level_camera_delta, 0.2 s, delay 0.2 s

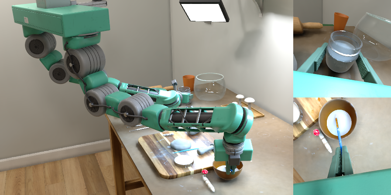R 234 655 1037, 2 94 35, 100 0 -7, 4. L 165 681 1878, 35 25 90, 93 0 -37, 77. Base. Camera 719, -2 34 94, 100 6 0

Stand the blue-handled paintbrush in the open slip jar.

R511408531497497498496 L500500500500500500491 B500500500
